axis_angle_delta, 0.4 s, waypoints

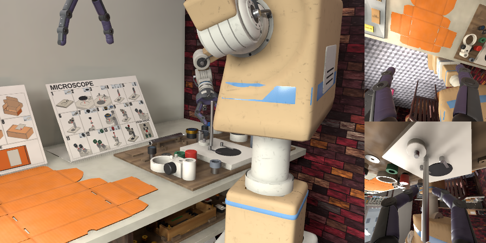R 314 -318 125, -43 61 -66, -82 -57 2, 28, tips 0 -22 146, 0 22 147. L 350 289 439, 0 0 -100, 0 -100 0, 126, tips 0 75 146, 0 -74 147. Base. Camera -214 899 452, 46 -86 -24, -88 -48 1

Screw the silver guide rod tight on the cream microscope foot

right position: -0.3 0.2 5.8; rotation: -0.63 -0.72 0.29 22.9; gripper: 2.9; thumb: 0.0 -0.1 0.0; index: 0.0 0.1 0.0
left position: 0.0 0.0 0.0
base: 0.0 0.0 0.0
